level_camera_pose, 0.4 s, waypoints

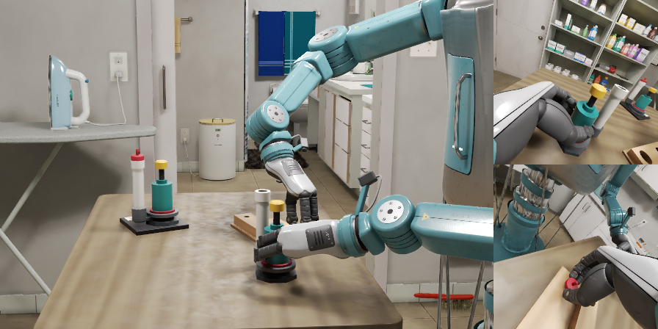R 101 394 1315, 0 100 0, 44 0 -90, 21, tips 16 28 125, 21 65 125, 4 63 126. L 51 367 1129, -39 45 80, 90 1 44, 33, tips 22 -21 124, 22 -69 125, 5 -69 125. Base. Camera 1136, 0 20 98, 100 0 0
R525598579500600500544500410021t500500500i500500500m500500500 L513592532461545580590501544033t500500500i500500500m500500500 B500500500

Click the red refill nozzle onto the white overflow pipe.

R525596579500600500544500410010t500510498i499495499m500495499 L513594532462547580590499543019t495476494i499514497m500507499 B499500500
